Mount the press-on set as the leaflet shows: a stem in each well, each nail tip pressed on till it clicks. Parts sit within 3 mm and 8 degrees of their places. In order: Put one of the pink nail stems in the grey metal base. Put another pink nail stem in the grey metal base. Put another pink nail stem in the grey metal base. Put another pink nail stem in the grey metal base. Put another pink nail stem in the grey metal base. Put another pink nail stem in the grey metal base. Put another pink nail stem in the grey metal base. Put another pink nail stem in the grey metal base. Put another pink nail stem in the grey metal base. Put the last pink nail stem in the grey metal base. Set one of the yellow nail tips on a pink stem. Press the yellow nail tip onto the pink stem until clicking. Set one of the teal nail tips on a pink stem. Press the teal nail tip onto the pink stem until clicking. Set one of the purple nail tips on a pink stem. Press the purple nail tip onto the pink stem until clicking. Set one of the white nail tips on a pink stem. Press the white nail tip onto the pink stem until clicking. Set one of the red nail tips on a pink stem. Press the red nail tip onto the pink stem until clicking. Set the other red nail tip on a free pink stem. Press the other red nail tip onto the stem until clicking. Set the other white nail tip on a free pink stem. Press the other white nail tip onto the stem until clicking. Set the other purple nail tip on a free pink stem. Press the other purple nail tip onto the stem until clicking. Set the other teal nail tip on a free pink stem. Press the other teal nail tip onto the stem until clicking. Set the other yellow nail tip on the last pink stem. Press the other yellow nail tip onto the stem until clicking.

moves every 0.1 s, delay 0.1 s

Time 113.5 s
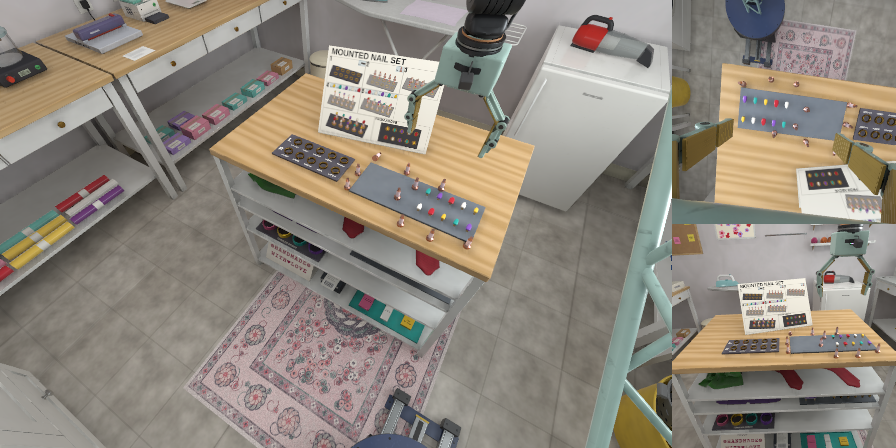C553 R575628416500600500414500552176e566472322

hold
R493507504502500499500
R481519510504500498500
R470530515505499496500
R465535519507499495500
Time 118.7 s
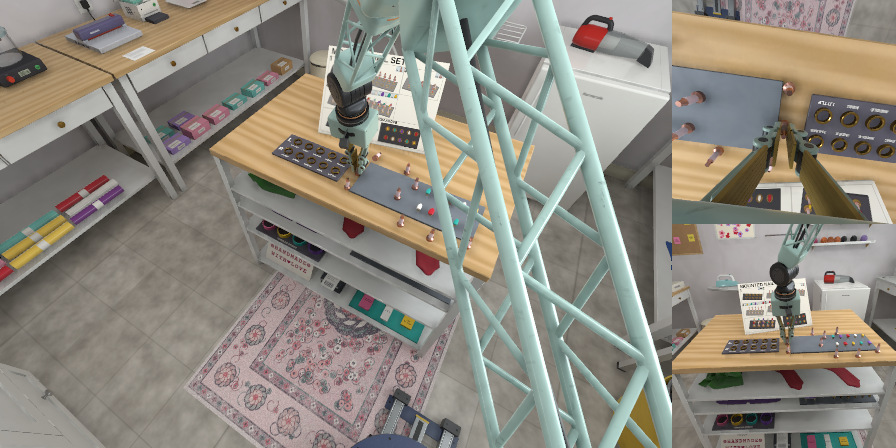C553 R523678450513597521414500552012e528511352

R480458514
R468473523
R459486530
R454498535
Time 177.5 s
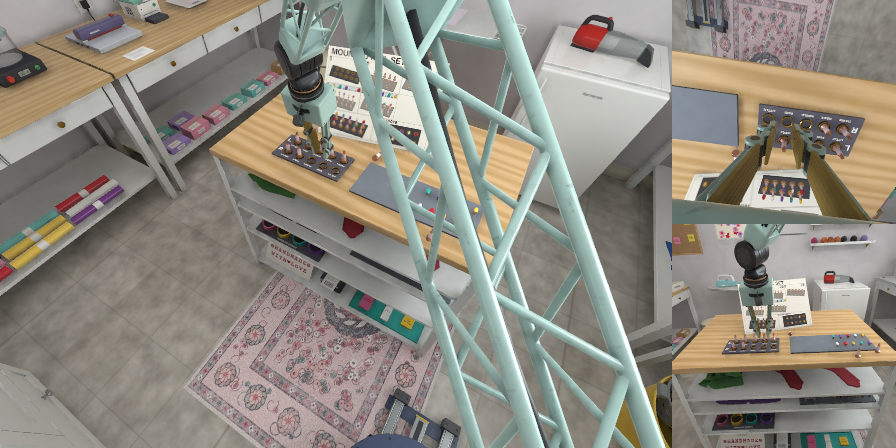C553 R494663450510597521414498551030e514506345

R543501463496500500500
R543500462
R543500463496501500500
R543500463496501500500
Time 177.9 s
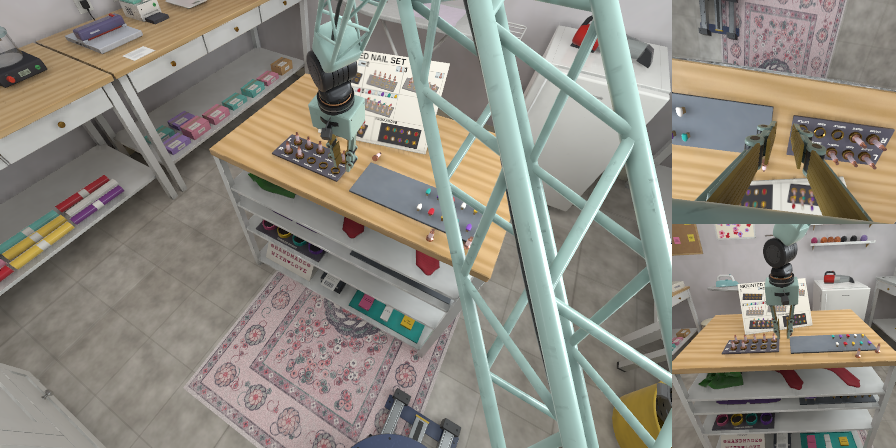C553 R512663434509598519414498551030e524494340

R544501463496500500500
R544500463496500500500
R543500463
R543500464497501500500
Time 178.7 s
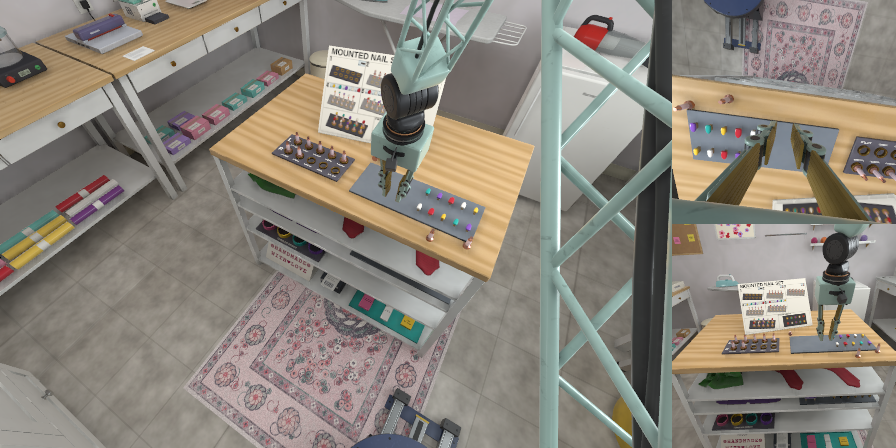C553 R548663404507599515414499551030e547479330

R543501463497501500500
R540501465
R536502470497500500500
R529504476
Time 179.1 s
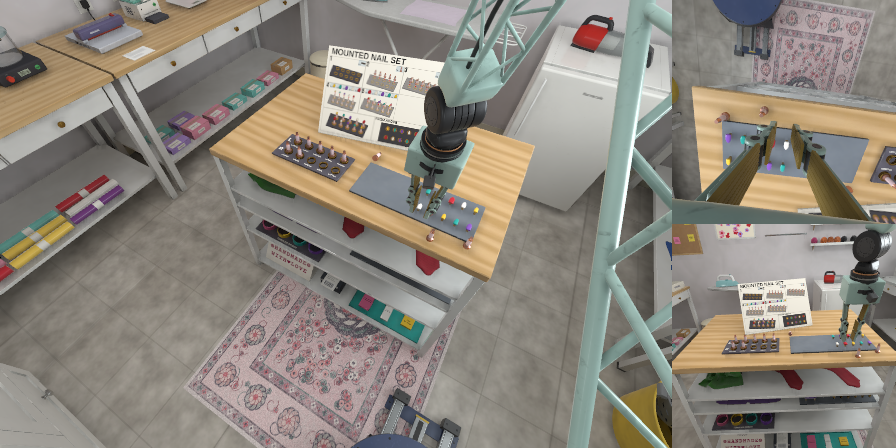C553 R567663387506599513414498551030e561473324

R517508486
R507511493
R501509499
hold
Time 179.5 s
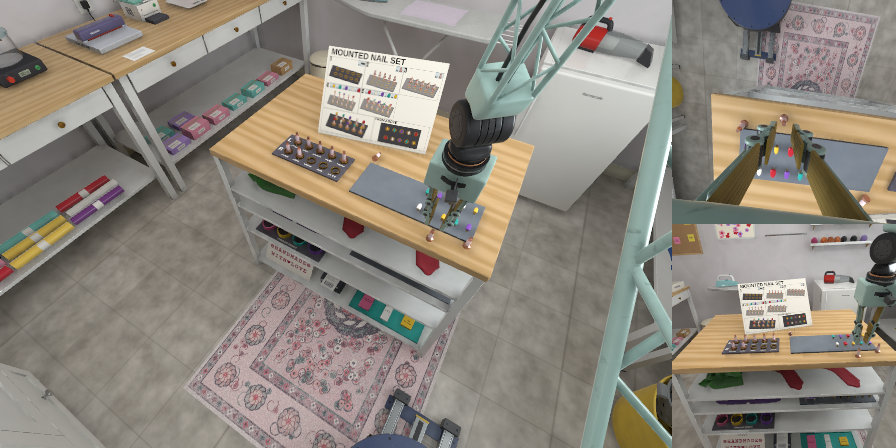C553 R574667381506599511414499551030e565475325

hold
hold
hold
hold
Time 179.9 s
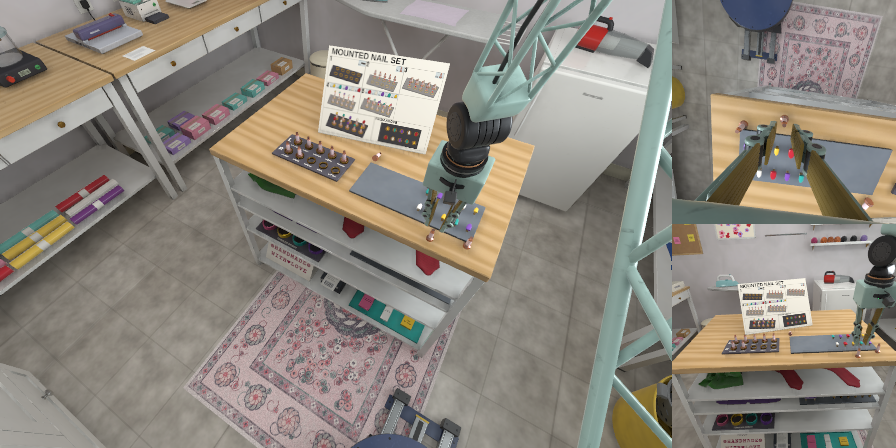C553 R573667382506599511414500551030e564475325

R500511501
R500521502
R500527502
R500524500
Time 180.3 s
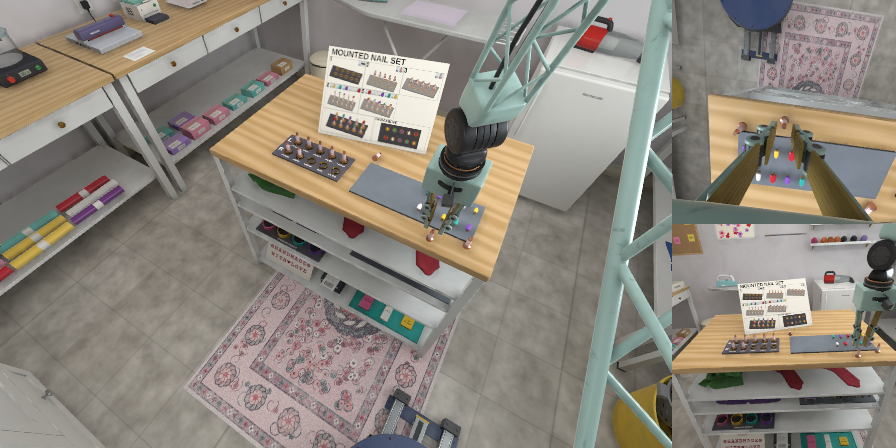C553 R573671382506599510414500551030e565478329

R500519499
R500513500
R500506500
hold
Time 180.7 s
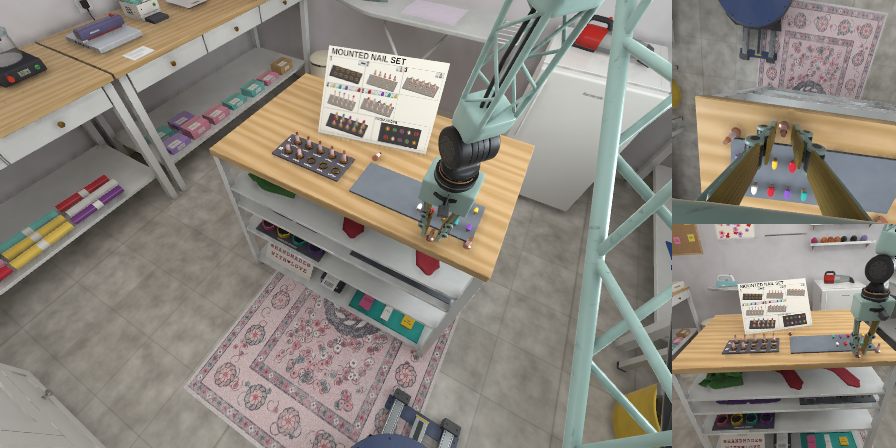C553 R573680382506599510414500551030e565484335

hold
R500499500500500500470
hold
hold
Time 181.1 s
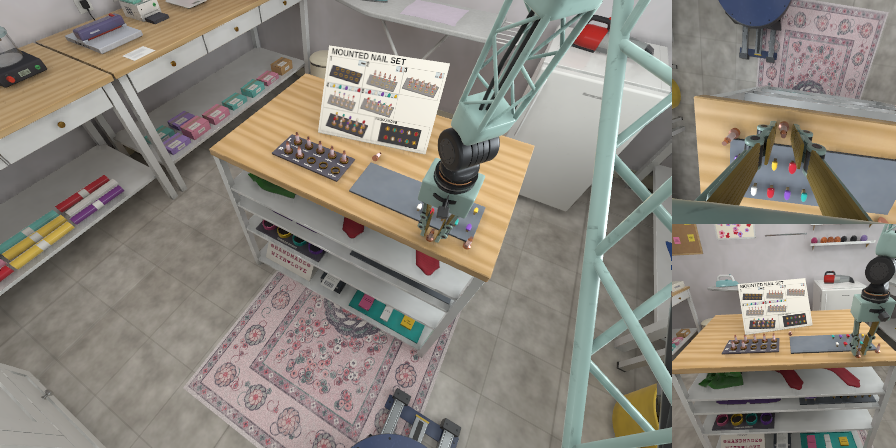C553 R573680382506599511414500551030e565484335

hold
hold
hold
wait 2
R500484500
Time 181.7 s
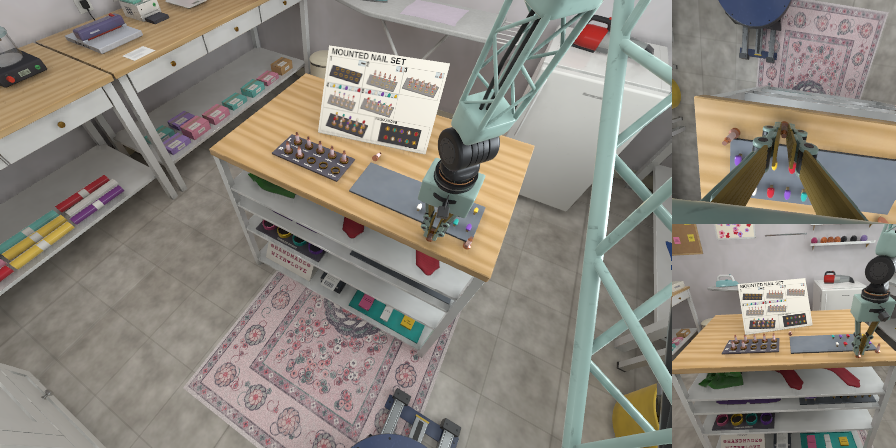C553 R573680382506599510414500551012e565484335

R499467502
R492455506
R483458515
R471472525
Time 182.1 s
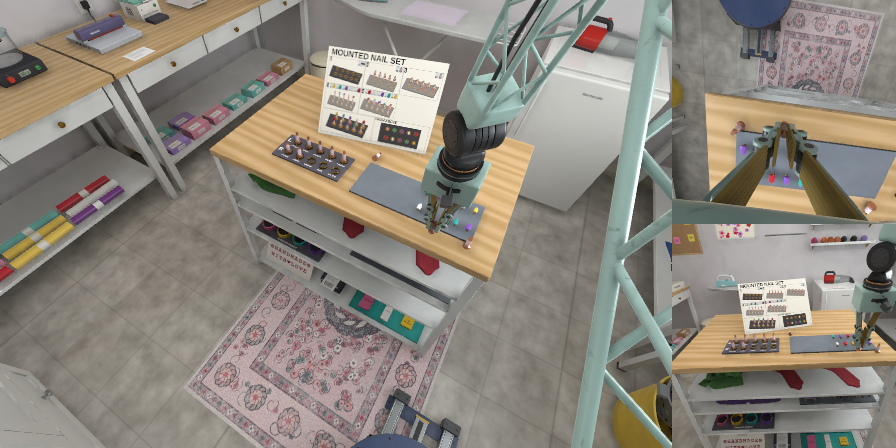C553 R571666384506599512414499551012e562474325

R463485533
R459497538
R458500538
R458501538
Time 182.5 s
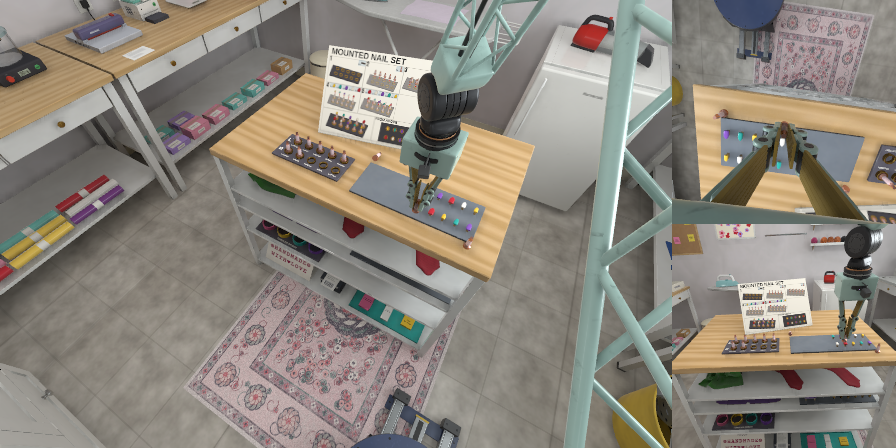C553 R559660395507599509414501551012e554475326

R458501538
R458500537
R459500537
R459501537
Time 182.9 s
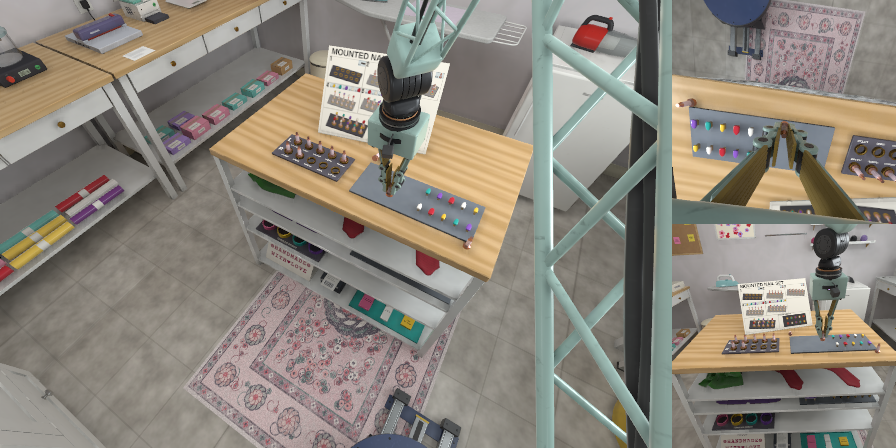C553 R542660411507599509414502551012e543482332

R458501538
R458501537
R459500537
R459501537
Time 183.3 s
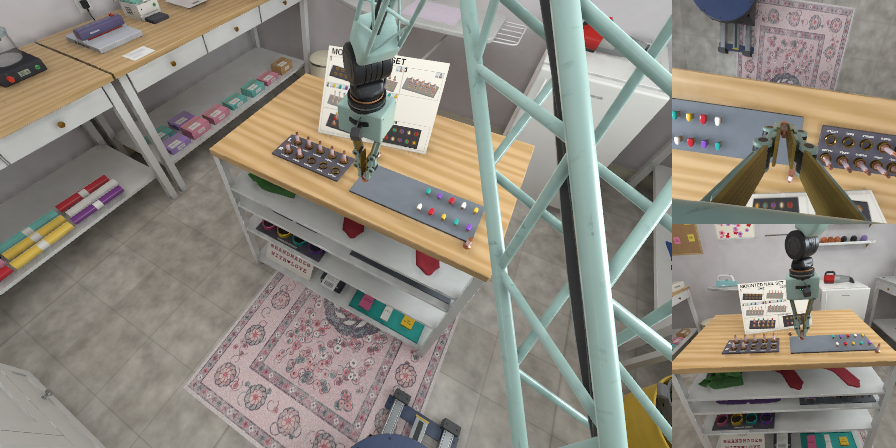C553 R525660426507599509414502551012e533491339

R459501537
R459501537
R459501537
R458501538
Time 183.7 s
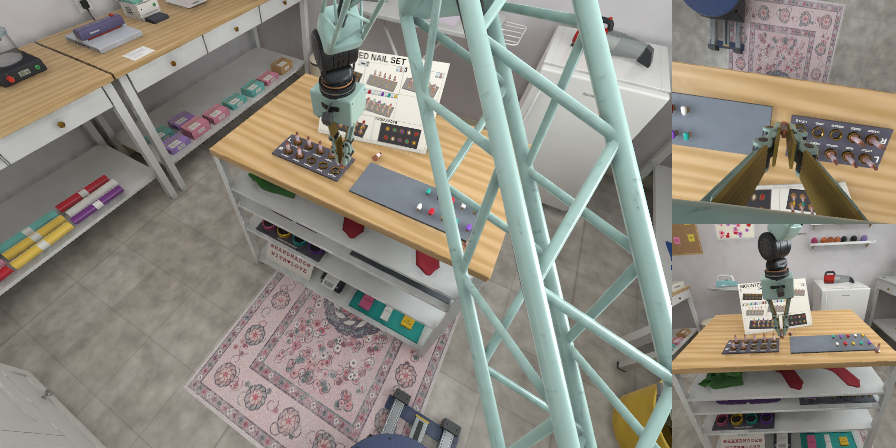C553 R508660441507599509414502551012e523502345

R459502538
R460504536
R463509533
R472519525
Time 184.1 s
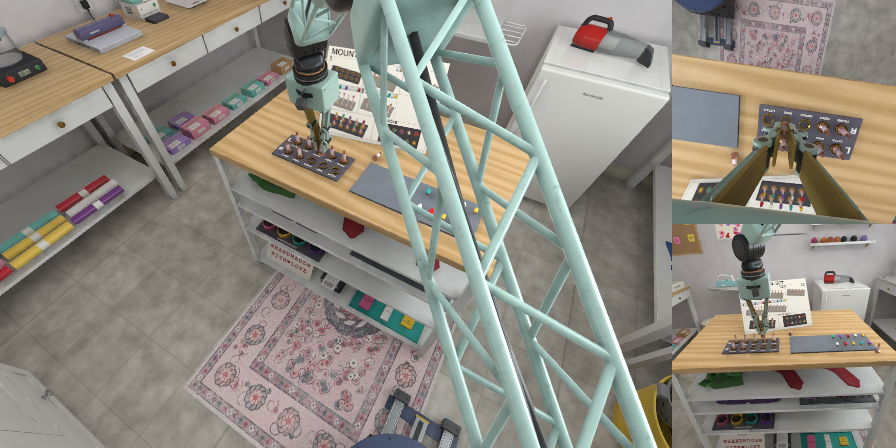C553 R489661458507599508414502551012e512521354

R483527516
R493526508
R499517503
R501508500
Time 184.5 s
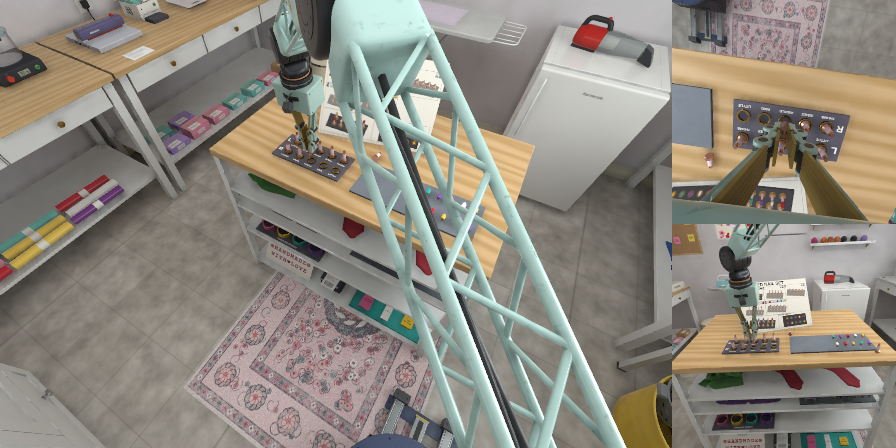C553 R482670464507599509414501551012e509530357

hold
hold
hold
hold
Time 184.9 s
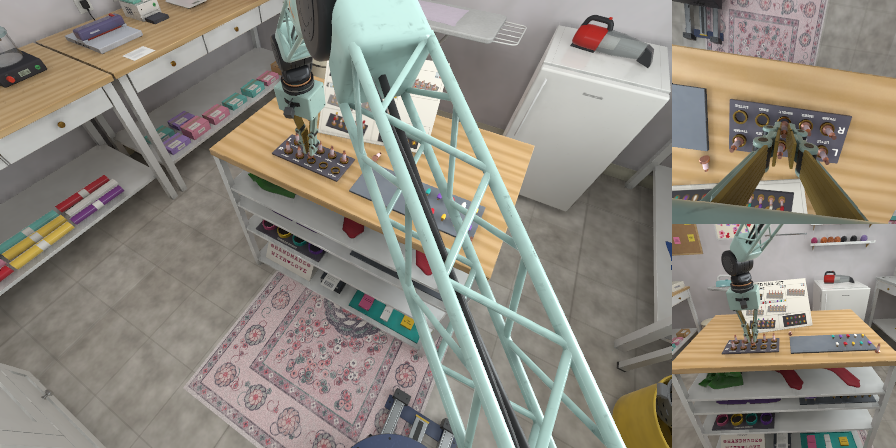C553 R482672464506599511414500551012e509530357

R500505500
R500510500
R500512501
R501510500
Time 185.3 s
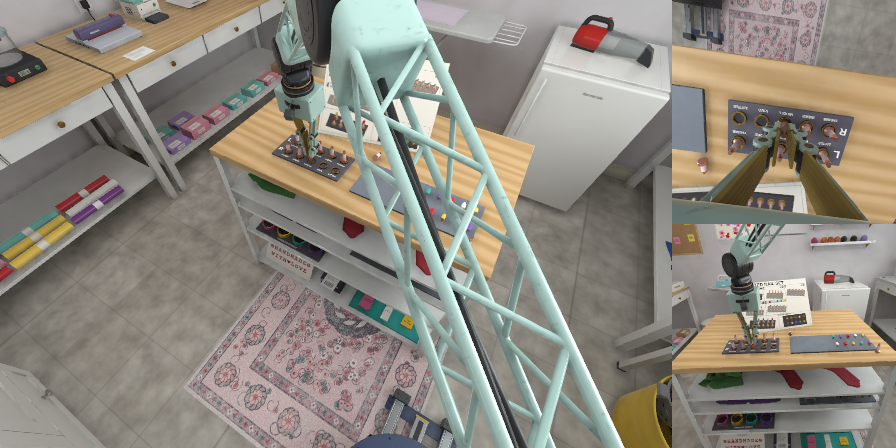C553 R482675464506599510414500551012e509532358

R501508500
R500508500
hold
hold
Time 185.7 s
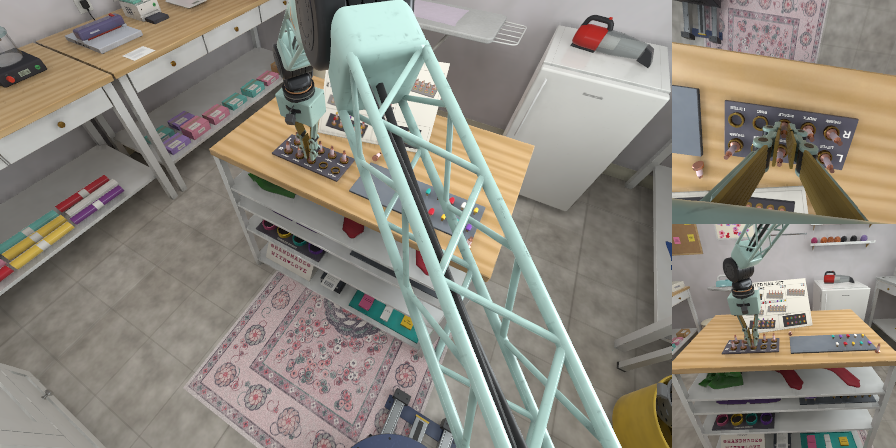C553 R482677464506599510414500551012e509533359

hold
R500501500500500500515
hold
hold
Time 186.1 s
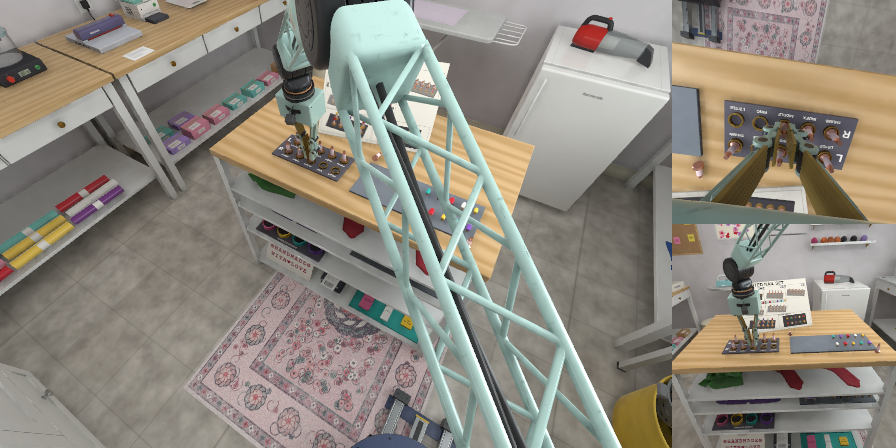C553 R482677464506599511414500551016e508533359

R500500500
hold
hold
R502484498500501500500
R506468495500501500503
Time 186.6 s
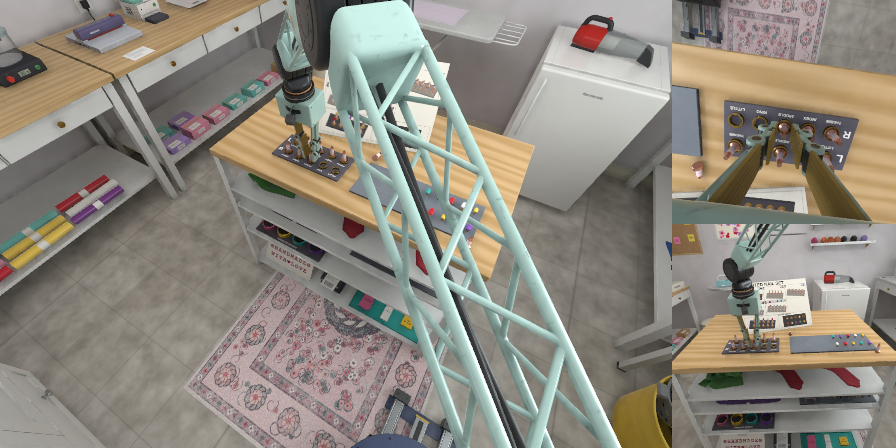C553 R482678464506599511414500551027e508533359

R517460487501502500500
R530469478500504499500
R539483471500505499500
R543492467500505499500
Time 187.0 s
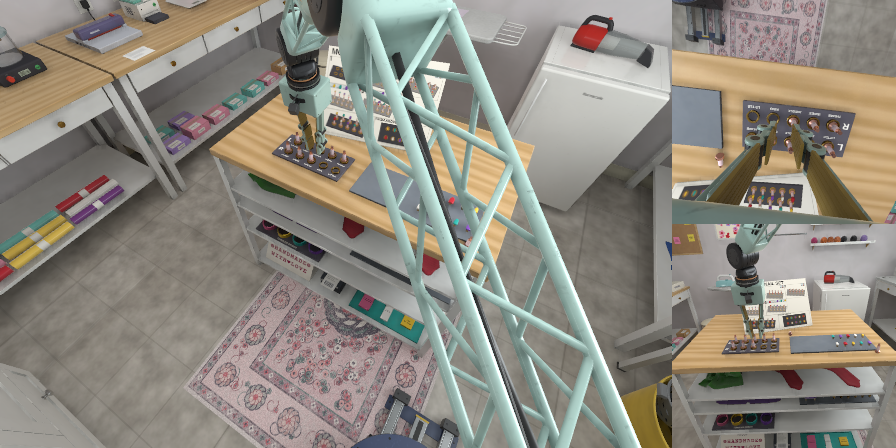C553 R489665459507599512416499554030e513519353

R545499465500506499500
R545500465499506499500
R545500465499506498500
R546500466499506498500
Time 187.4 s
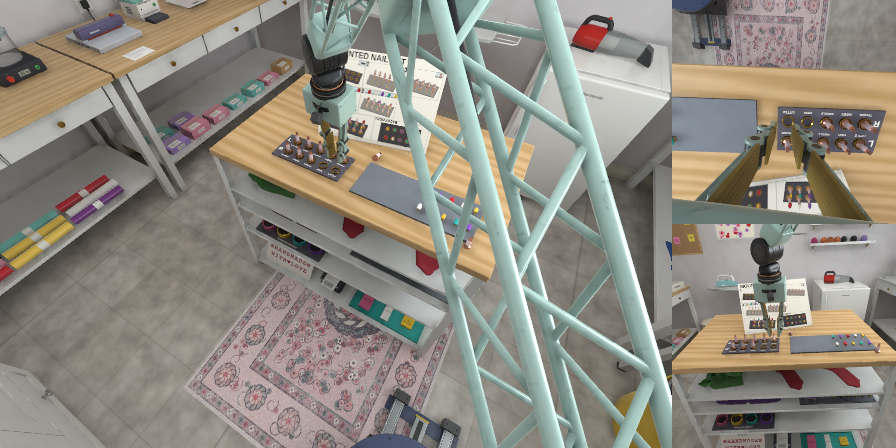C553 R509663444508599514421498561030e525500345

R545500466499506498500
R545500466498506498500
R545500466498506498500
R545501466499506498500
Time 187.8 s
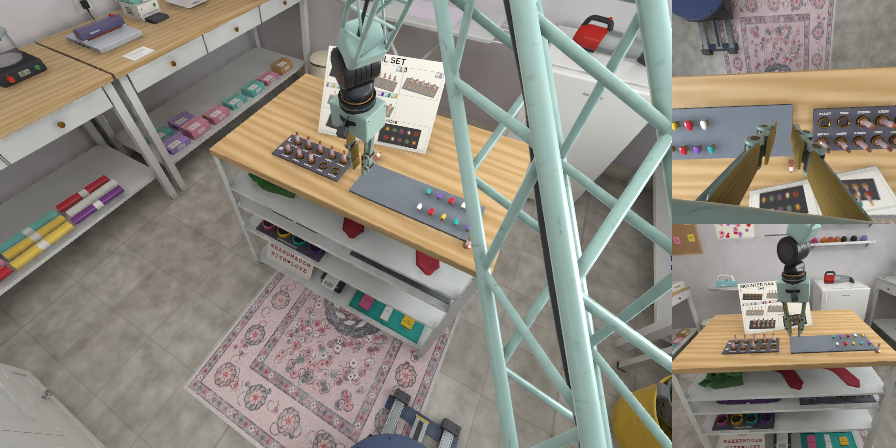C553 R525663431510598514425498567030e532493340

R545500466499506498500
R545500466499506498500
R545500467499507498500
R545500465499507498500
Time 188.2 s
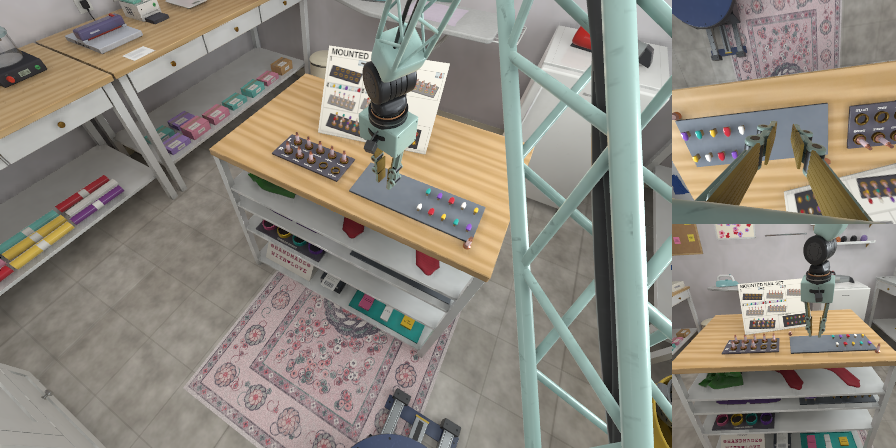C553 R546663415513598514432498573030e544483334

R545500466499506498500
R545500466499506497500
R545500466499506497500
R545500466499506498500
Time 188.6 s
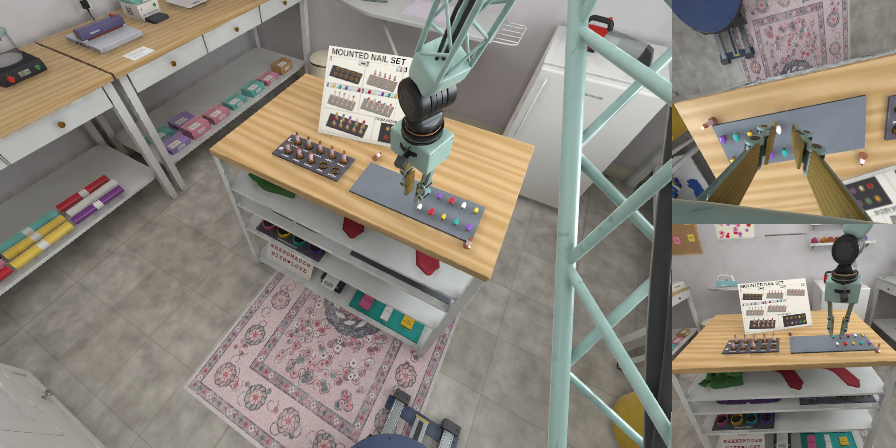C553 R562663403515598514438498578030e552479330

R545500466499506498500
R545500467499506498500
R544500467500506497500
R544500468500506497500
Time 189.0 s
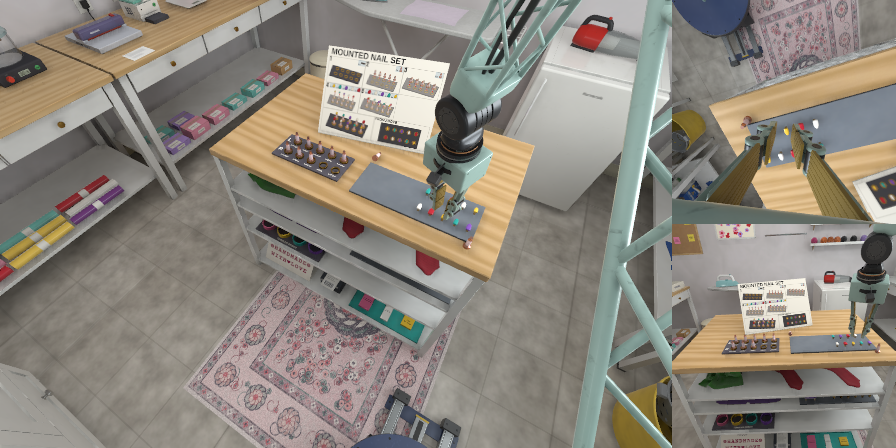C553 R583663387518598513445498584030e566474324

R537502472499505498500
R530503478499504498500
R519508486499503498500
R509510494
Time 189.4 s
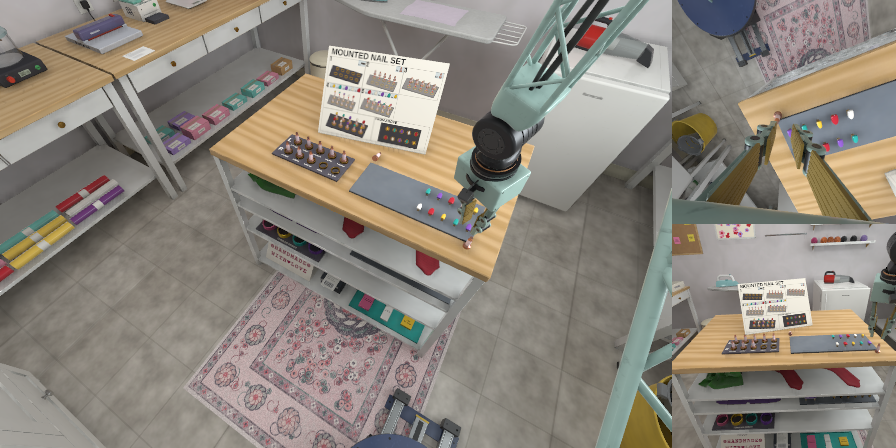C553 R598664376519597513450498587030e574473322

R502508499
hold
hold
hold
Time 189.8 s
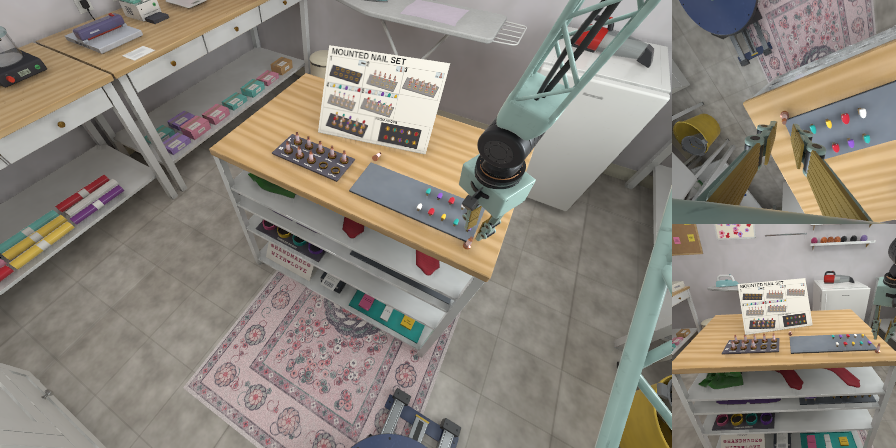C553 R599666375521597512451499587030e574474323

R500501500
hold
hold
hold
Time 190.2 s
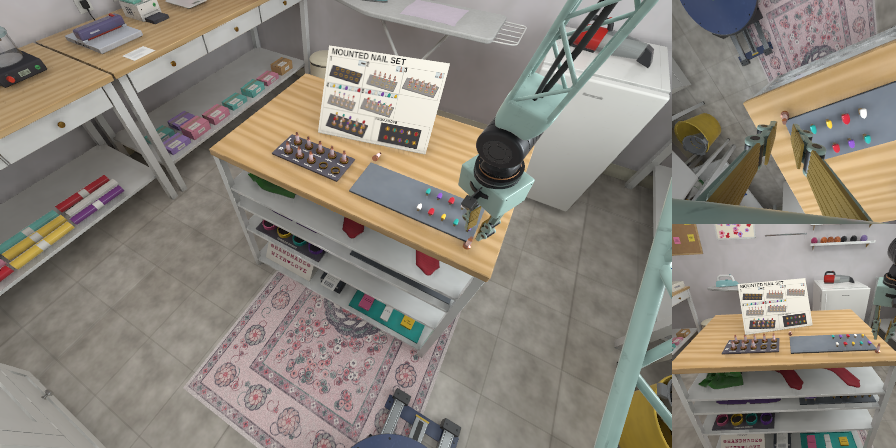C553 R599667375521597512451500587030e574474324

R500511500
R499521500
R500528500
R500524500
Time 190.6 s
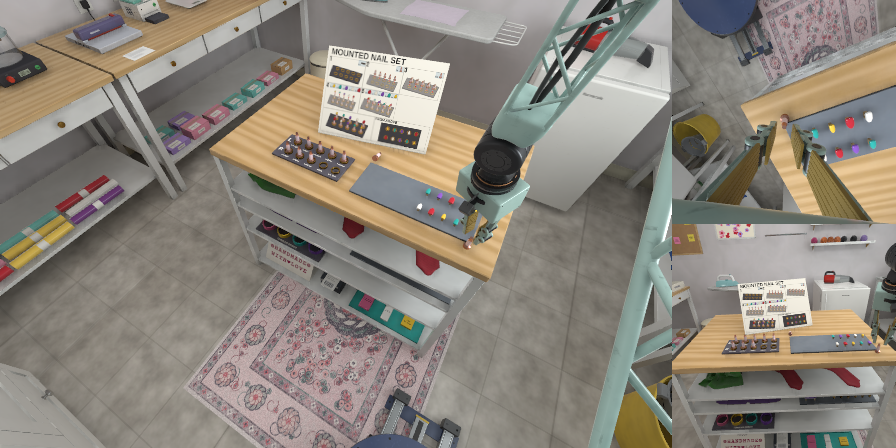C553 R599674375521597511451500587030e575479329

R500519500
R499513501
R499506500
hold
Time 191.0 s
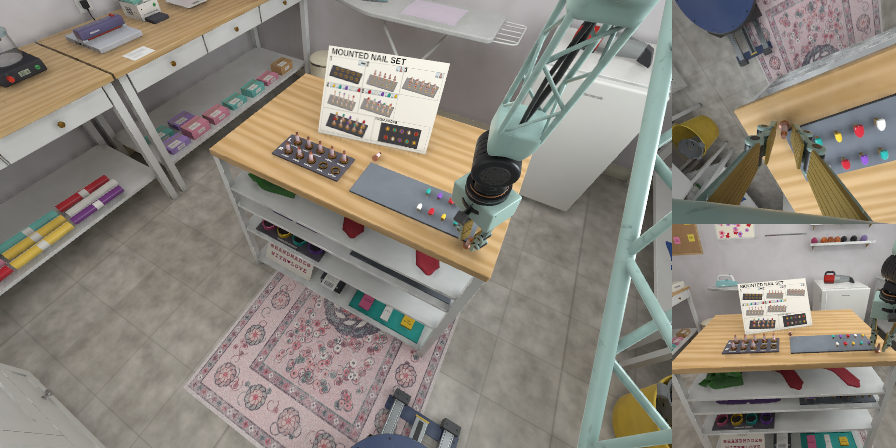C553 R599680375521597512451500587030e575484333

hold
R501500500500500500470
hold
R500500500
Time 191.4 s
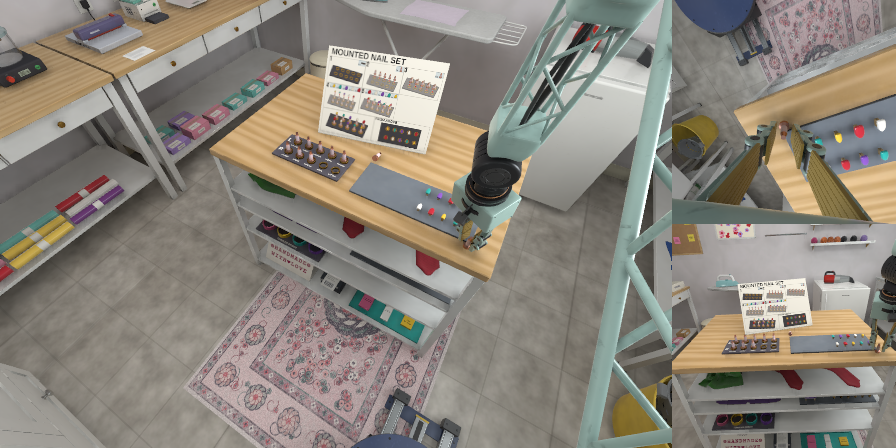C553 R599680375521597512451500587023e576484334

hold
hold
hold
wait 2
R500483500
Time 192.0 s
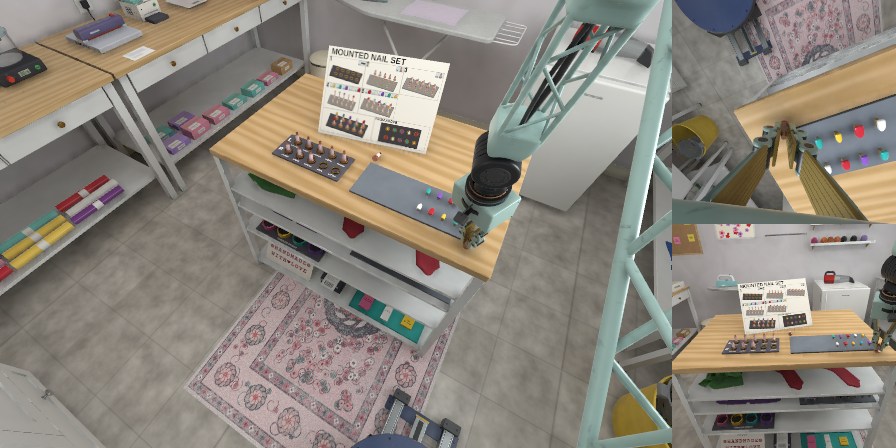C553 R599680375521597512451500587012e575484333

R499467501
R492458504500497500500
R484462513500494500500
R473471521499491500500
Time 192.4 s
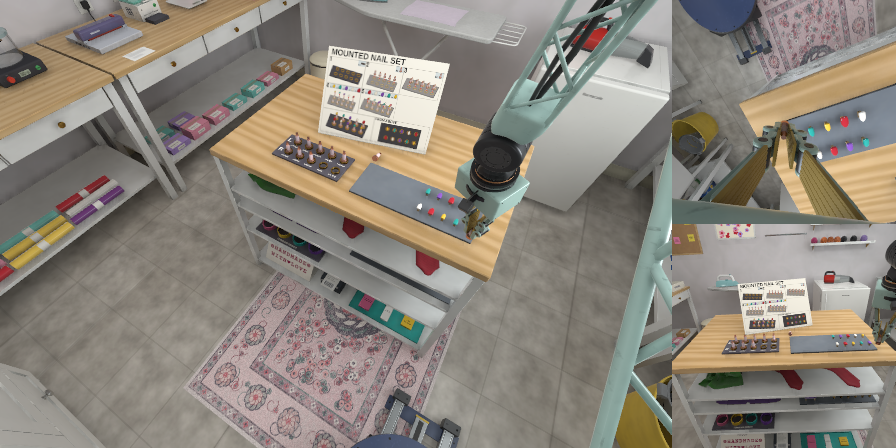C553 R596665378521597514448499585012e572473323

R462483529499487500500
R455494536500484500500
R453500537500484500500
R453500537501483501500
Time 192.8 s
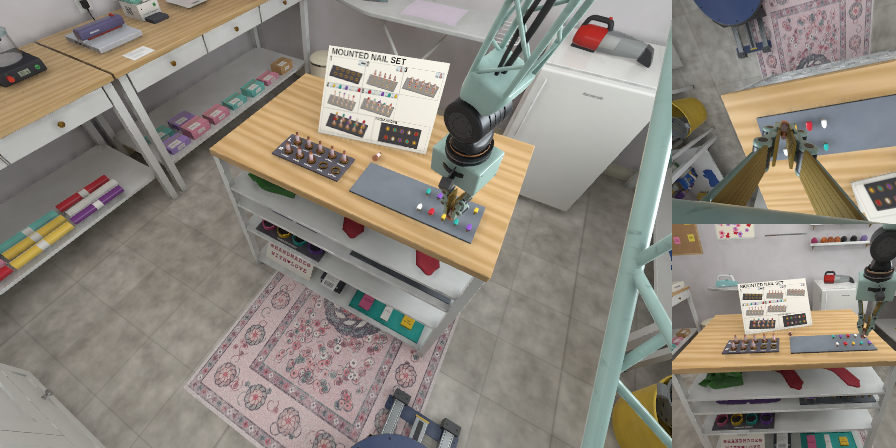C553 R581661389519597515434502575012e563472323

R453500537501483502500
R454500537501483502500
R454500537502483502500
R453500537502482502500
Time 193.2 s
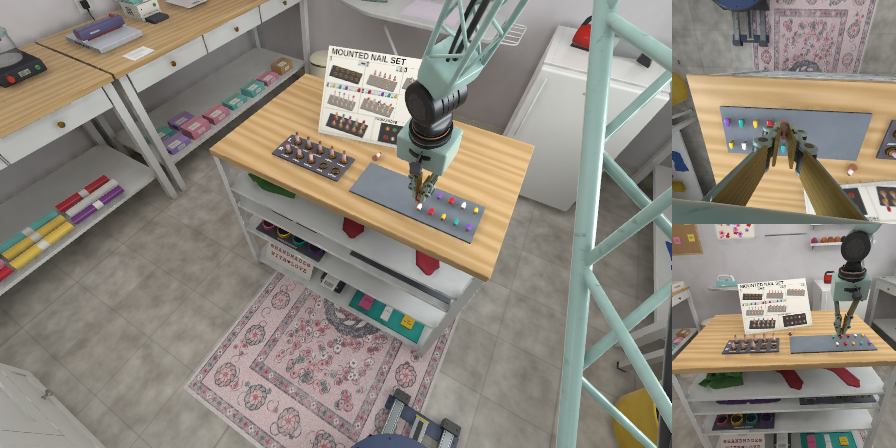C553 R562660404515597518418502557012e552476327

R453500537502483502500
R454501538502483501500
R453501538502483501500
R454500537502483501500
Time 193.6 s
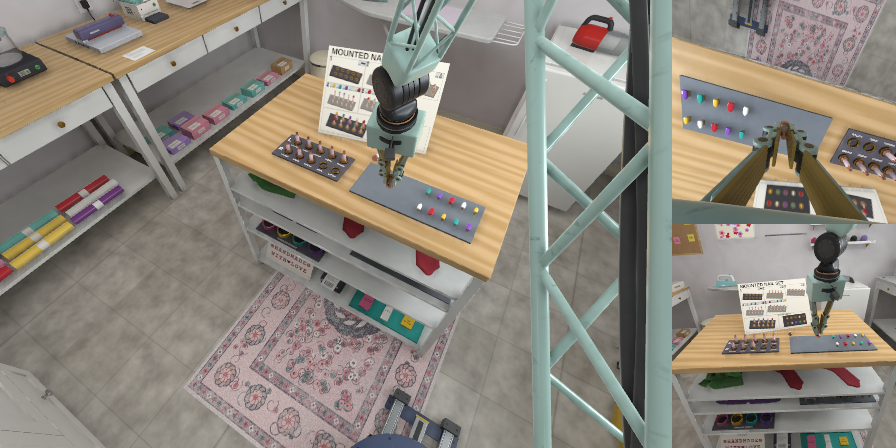C553 R540660421509597521406502533012e541483333

R454500537502483502500
R454500537501483502500
R454500537501483502500
R453500537502483502500
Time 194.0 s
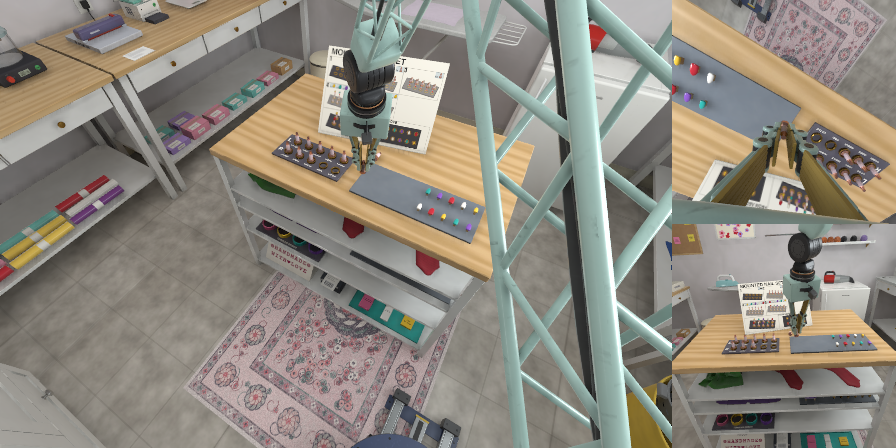C553 R523660434504597522401501513012e534489337

R453501537502483502500
R454502537502483501500
R455505537502483501500
R462513532503486502500
